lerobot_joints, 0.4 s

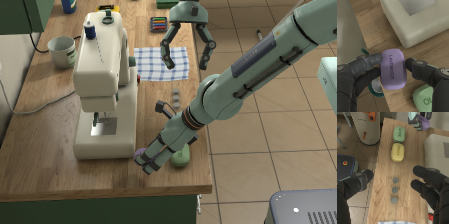R joints 20 34 24 93 -11 59 -24, 638 -133 156, 7 61 -79, 99 4 12, 74, tips 0 -49 177, 15 47 178, -15 47 178. L joints -22 42 -22 104 8 1 61, 753 144 69, 60 -13 -79, -36 -92 -12, 42, tips 0 34 176, 15 -28 177, -15 -34 178. Torso joints 539. Camera 703 875 891, 0 -73 -68, -100 3 -3
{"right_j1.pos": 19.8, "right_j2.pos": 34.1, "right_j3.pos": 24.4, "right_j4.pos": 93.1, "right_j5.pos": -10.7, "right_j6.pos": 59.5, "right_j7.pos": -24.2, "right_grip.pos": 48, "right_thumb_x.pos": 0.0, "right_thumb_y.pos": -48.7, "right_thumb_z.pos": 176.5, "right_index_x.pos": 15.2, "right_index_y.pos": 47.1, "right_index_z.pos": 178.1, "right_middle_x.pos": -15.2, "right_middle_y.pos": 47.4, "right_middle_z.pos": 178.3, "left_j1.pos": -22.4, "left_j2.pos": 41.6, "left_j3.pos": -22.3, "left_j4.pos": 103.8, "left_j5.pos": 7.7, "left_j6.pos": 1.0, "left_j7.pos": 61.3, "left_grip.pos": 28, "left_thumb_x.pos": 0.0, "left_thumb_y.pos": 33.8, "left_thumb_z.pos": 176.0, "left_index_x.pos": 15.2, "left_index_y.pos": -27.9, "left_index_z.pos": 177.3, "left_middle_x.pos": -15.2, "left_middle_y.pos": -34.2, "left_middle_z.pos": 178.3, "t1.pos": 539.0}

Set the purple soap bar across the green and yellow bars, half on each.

{"right_j1.pos": 19.8, "right_j2.pos": 34.1, "right_j3.pos": 24.4, "right_j4.pos": 93.1, "right_j5.pos": -10.7, "right_j6.pos": 59.4, "right_j7.pos": -24.2, "right_grip.pos": 48, "right_thumb_x.pos": 0.0, "right_thumb_y.pos": -49.0, "right_thumb_z.pos": 176.5, "right_index_x.pos": 15.2, "right_index_y.pos": 47.0, "right_index_z.pos": 178.1, "right_middle_x.pos": -15.2, "right_middle_y.pos": 48.5, "right_middle_z.pos": 178.3, "left_j1.pos": -3.9, "left_j2.pos": 37.2, "left_j3.pos": -0.4, "left_j4.pos": 105.2, "left_j5.pos": -3.4, "left_j6.pos": 6.5, "left_j7.pos": 46.4, "left_grip.pos": 18, "left_thumb_x.pos": 0.0, "left_thumb_y.pos": 25.3, "left_thumb_z.pos": 173.6, "left_index_x.pos": 15.2, "left_index_y.pos": -25.4, "left_index_z.pos": 176.2, "left_middle_x.pos": -15.2, "left_middle_y.pos": -24.3, "left_middle_z.pos": 176.3, "t1.pos": 539.0}
